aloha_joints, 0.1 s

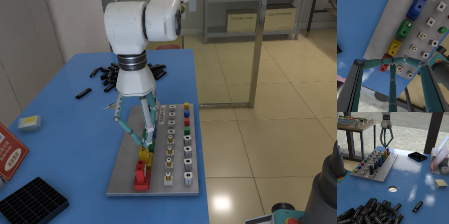R joints 101 16 -98 108 91 -83 -96, 529 74 113, 0 0 -100, -99 -14 0, 5, tips 0 -9 199, 7 4 199, -8 4 199. Torso joints 247. Base. Camera 338 584 538, 20 -82 -54, -98 -20 -6
[1.760, 0.285, -1.705, 1.891, 1.581, -1.444, -1.682, 0.03, 0.000, -0.009, 0.199, 0.007, 0.004, 0.199, -0.008, 0.004, 0.199, 0.247, 0.000, 0.000, 0.000]

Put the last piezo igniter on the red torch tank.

[1.742, 0.204, -1.704, 1.824, 1.569, -1.436, -1.667, 0.00, 0.000, -0.006, 0.198, 0.002, 0.001, 0.197, -0.003, 0.002, 0.197, 0.247, 0.000, 0.000, 0.000]
